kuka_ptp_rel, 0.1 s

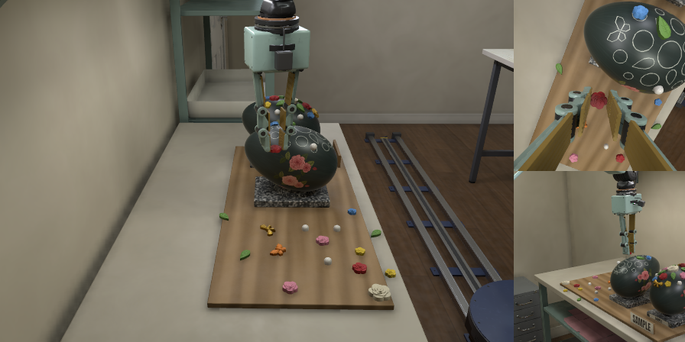R joints -18 51 63 -2 67 92, 963 300 1073, 1 -2 -100, -96 -29 0, 27. Torso joints 149. Base. Camera 965 1257 1446, 4 -90 -43, -100 -4 -1

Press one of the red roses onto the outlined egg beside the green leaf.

PTP_REL {A1 0.25, A2 -0.48, A3 -0.15, A4 -0.14, A5 0.76, A6 -7.48}
GRIP(21.9)
